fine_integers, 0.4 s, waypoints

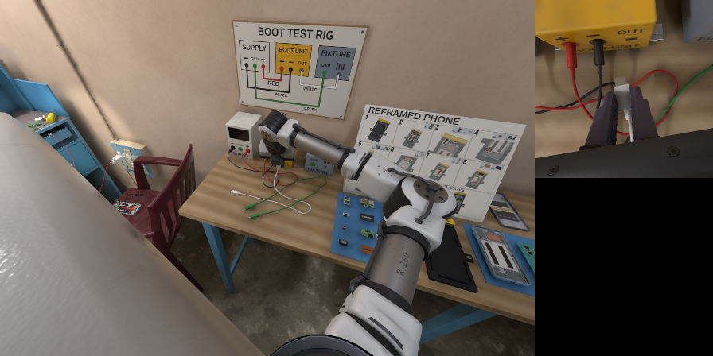R 736 375 70, 40 17 -90, 43 -90 2, 16. Base. Camera 236 50 549, 59 44 -68, 60 -80 0
73584,37485,7030,-29157,-6734,-6651,1560,0,0,0

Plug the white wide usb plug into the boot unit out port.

76375,37747,5513,-29505,-4708,-7295,15,5,2,0
